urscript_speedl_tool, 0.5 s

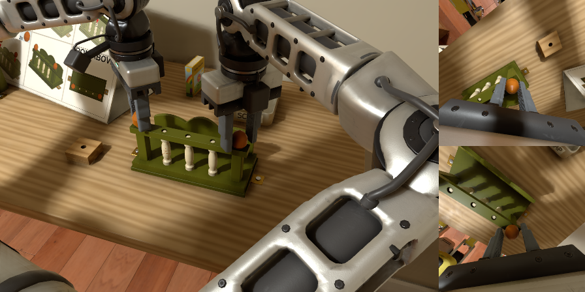R 39 361 465, 0 100 0, 86 0 51, 37. L -128 362 519, 0 100 0, -47 0 88, 25. Base. Camera 471, 1 63 78, 100 -2 0

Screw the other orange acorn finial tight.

speedl(in_tool([0.000, 0.000, 0.000, 0.00, 0.01, -2.20]), a=5) # right
rq_move(169) # right
speedl(in_tool([-0.001, 0.000, 0.000, 0.00, 0.00, -1.30]), a=5) # left
rq_move(170) # left
set_base([0.000, 0.000, 0.000])
